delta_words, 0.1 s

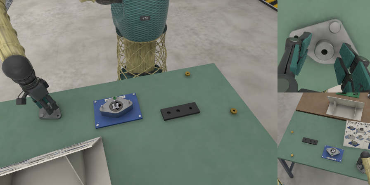R -429 622 434, 1 100 -1, -84 1 54, 54. Camera 664, -2 78 63, 100 2 0

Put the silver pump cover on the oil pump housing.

R down 5 away 1
